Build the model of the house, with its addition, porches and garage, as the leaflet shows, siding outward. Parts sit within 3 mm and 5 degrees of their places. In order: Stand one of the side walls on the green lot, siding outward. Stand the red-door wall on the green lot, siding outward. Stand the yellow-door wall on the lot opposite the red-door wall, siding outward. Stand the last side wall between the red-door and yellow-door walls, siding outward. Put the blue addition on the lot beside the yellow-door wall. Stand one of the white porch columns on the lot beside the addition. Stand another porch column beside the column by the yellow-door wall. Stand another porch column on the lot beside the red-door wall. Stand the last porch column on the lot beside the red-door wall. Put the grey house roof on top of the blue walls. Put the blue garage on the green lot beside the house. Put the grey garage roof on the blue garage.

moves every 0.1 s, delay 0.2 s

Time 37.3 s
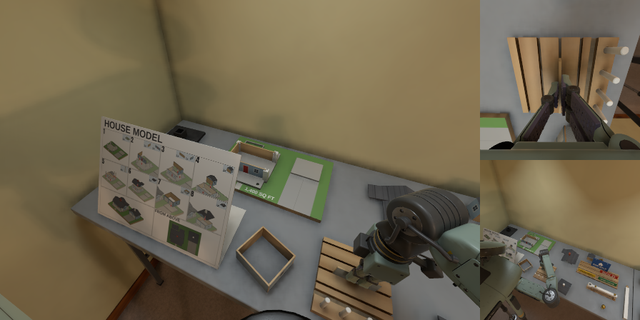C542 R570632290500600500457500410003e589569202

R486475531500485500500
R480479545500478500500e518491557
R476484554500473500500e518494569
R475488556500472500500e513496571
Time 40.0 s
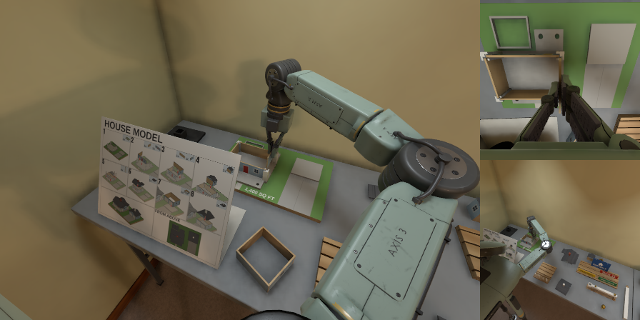C542 R530614381500600500589500455003e574565303

R500506499
R500508500e501507501
R500512500e501509502
R500515500
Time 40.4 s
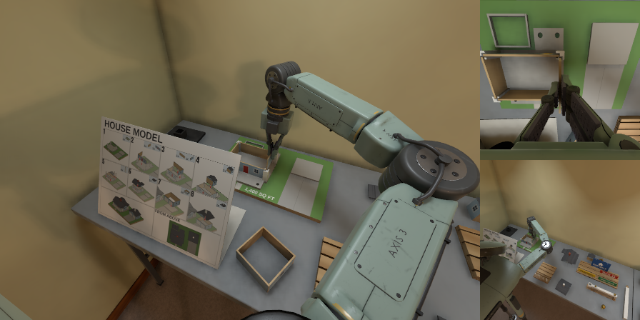C542 R530616381500600500590500456003e574566303

R500518500
R500520500
R500517500
R500512500
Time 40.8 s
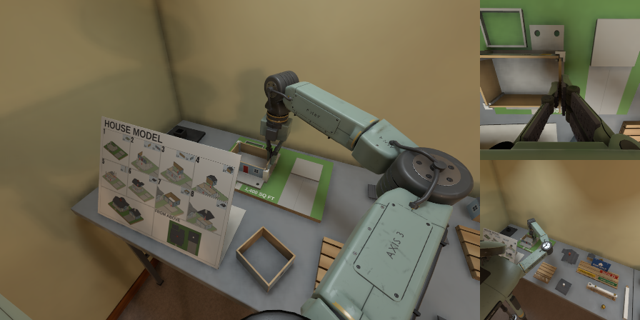C542 R530624381500600500590500456003e575570303

R500506500
hold
hold
hold
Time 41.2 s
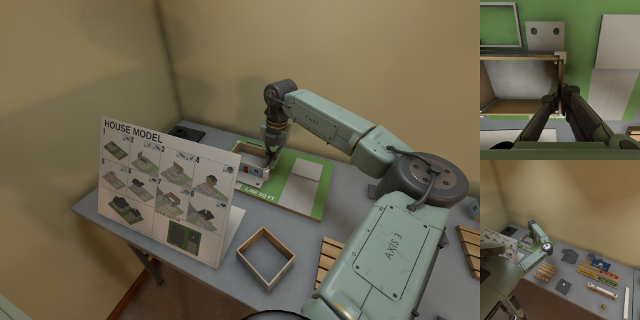C542 R530627381500600500590500456003e575572303

hold
R500501500500500500512
hold
hold
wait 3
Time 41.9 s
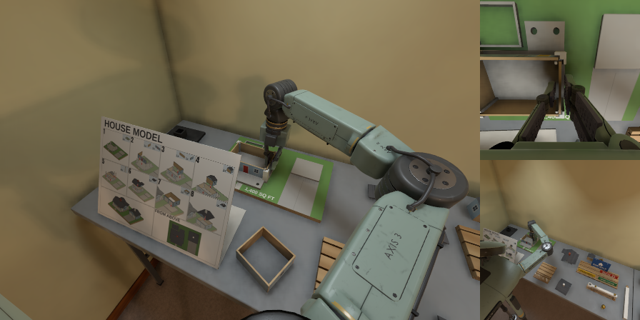C542 R530627381500600500590500456018e575572303

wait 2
R500492500
R500484500
R500476500500499500500
R501472501500496500540
